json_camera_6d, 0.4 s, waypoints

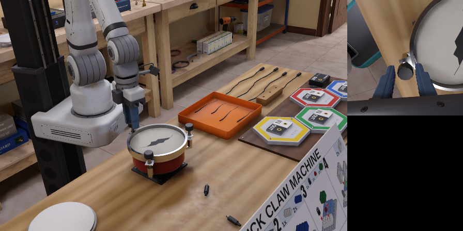R -124 19 1120, 5 88 48, 57 37 -74, 32. Base. Camera 673, -5 -88 -48
{"arm": {"position": [-0.124, 0.019, 1.120], "rotation": [0.822, -0.310, 0.478, 0.568, 0.370, -0.735], "gripper": 0.032}, "base": [0.000, 0.000, 0.000]}

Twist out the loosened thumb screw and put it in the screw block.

{"arm": {"position": [-0.124, 0.018, 1.119], "rotation": [0.945, 0.113, -0.306, -0.322, 0.471, -0.822], "gripper": 0.032}, "base": [0.000, 0.000, 0.000]}
